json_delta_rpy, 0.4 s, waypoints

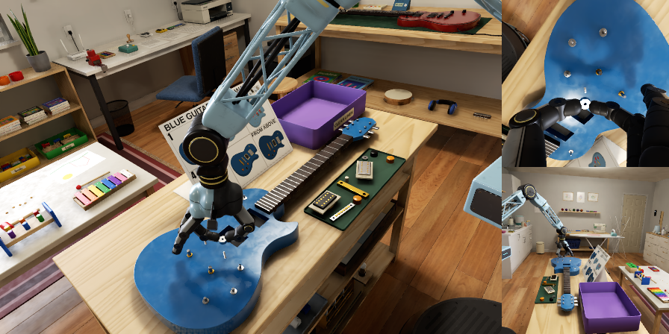R 520 591 106, 4 5 -100, 63 77 7, 11, tips 0 -18 158, 30 103 172, 0 16 160, -30 103 173. Camera -12 812 698, 70 -43 -57, -59 -80 -12

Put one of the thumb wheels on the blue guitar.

{"arm": {"position": {"x": 0.7, "y": 7.0, "z": -10.2}, "rotation": {"roll": 0.0, "pitch": -0.3, "yaw": -4.8}, "grip": 0.00, "thumb": {"thumb_x": 0.0, "thumb_y": 2.3, "thumb_z": -1.4}, "index": {"index_x": 0.0, "index_y": -0.3, "index_z": 0.2}, "middle": {"middle_x": 0.0, "middle_y": -4.2, "middle_z": -1.9}, "ring": {"ring_x": 0.0, "ring_y": -0.1, "ring_z": 0.1}}}
